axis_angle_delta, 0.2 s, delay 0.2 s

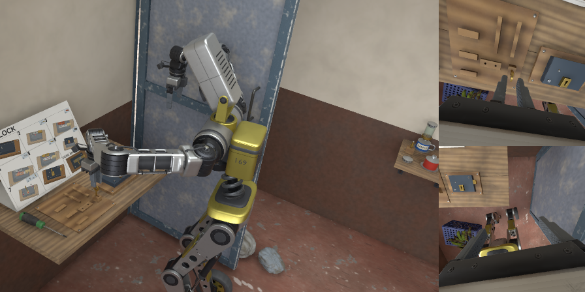R 304 -181 1152, 0 0 -100, 0 -100 0, 110. L 462 203 916, 0 0 -100, -21 -98 0, 20. Base. Camera -237 1425 2005, 16 -83 -53, -95 -27 14

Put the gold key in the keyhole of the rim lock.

right position: 0.0 0.0 0.0
left position: 0.0 0.0 -2.8
